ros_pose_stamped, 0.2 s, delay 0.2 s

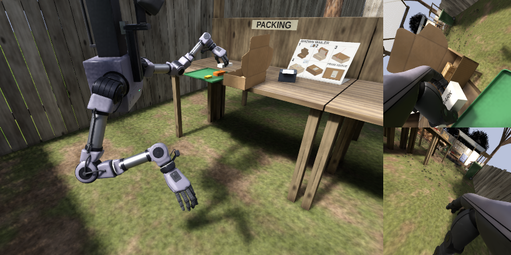R 361 -409 649, 7 0 -100, 74 -68 5, 96, tips 15 -12 123, 26 105 124, 5 106 125, -16 106 122, -40 102 103. L 584 631 973, 37 24 -90, -67 74 -8, 45, tips 14 -15 124, 23 -75 125, 5 -76 125, -12 -41 58, -27 -38 53. Base. Camera 447 -1046 1332, -6 88 -48, 100 6 -3
right_pose: {position: {x: 0.3607, y: -0.4093, z: 0.6486}, orientation: {x: 0.915, y: 0.403, z: 0.034, w: 0.013}}
right_gripper: {position: 0.0960}
right_thumb: {thumb_x: 0.0150, thumb_y: -0.0121, thumb_z: 0.1231}
right_index: {index_x: 0.0259, index_y: 0.1054, index_z: 0.1244}
right_middle: {middle_x: 0.0050, middle_y: 0.1063, middle_z: 0.1253}
right_ring: {ring_x: -0.0161, ring_y: 0.1062, ring_z: 0.1217}
right_little: {little_x: -0.0397, little_y: 0.1020, little_z: 0.1032}
left_pose: {position: {x: 0.5838, y: 0.6307, z: 0.9733}, orientation: {x: -0.358, y: 0.906, z: 0.045, w: 0.222}}
left_gripper: {position: 0.0452}
left_thumb: {thumb_x: 0.0144, thumb_y: -0.0153, thumb_z: 0.1242}
left_index: {index_x: 0.0230, index_y: -0.0753, index_z: 0.1252}
left_middle: {middle_x: 0.0050, middle_y: -0.0757, middle_z: 0.1254}
left_ring: {ring_x: -0.0116, ring_y: -0.0410, ring_z: 0.0577}
left_little: {little_x: -0.0272, little_y: -0.0378, little_z: 0.0535}
base: {forward: 0.0000, left: 0.0000, turn_left: 0.000}

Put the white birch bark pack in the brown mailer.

right_pose: {position: {x: 0.3604, y: -0.4097, z: 0.6487}, orientation: {x: 0.914, y: 0.403, z: 0.034, w: 0.013}}
right_thumb: {thumb_x: 0.0150, thumb_y: -0.0120, thumb_z: 0.1231}
left_pose: {position: {x: 0.6435, y: 0.5485, z: 0.9885}, orientation: {x: -0.355, y: 0.902, z: 0.045, w: 0.241}}
left_gripper: {position: 0.0302}
left_thumb: {thumb_x: 0.0150, thumb_y: -0.0275, thumb_z: 0.1232}
left_index: {index_x: 0.0221, index_y: -0.0693, index_z: 0.1245}
left_middle: {middle_x: 0.0050, middle_y: -0.0697, middle_z: 0.1241}
left_ring: {ring_x: -0.0116, ring_y: -0.0422, ring_z: 0.0562}
left_little: {little_x: -0.0271, little_y: -0.0385, little_z: 0.0524}
base: {forward: -0.0001, left: 0.0001, turn_left: 0.000}
